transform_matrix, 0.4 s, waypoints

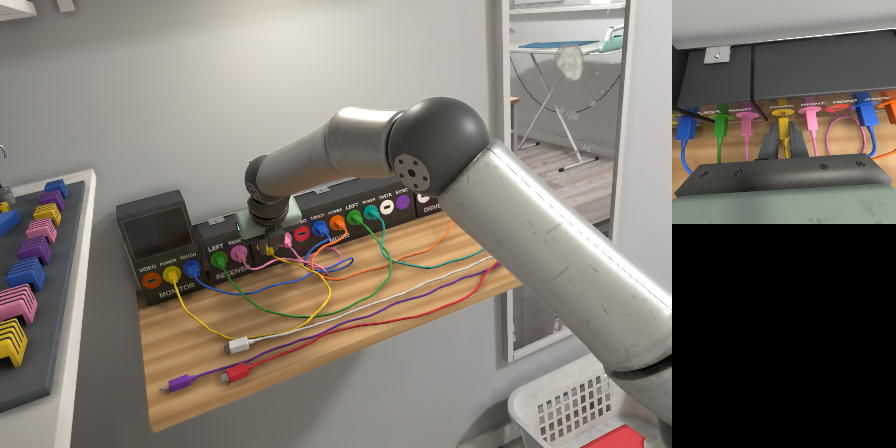R 777 22 63, 58 -20 -79, -33 -95 0, 14. Base. Camera -17 473 482, 72 -57 -40, -66 -73 -15
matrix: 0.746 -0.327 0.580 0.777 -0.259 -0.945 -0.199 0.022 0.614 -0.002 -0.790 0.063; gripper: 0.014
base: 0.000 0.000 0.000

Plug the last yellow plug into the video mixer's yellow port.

matrix: 0.745 -0.327 0.581 0.784 -0.260 -0.945 -0.199 0.020 0.615 -0.003 -0.789 0.063; gripper: 0.000
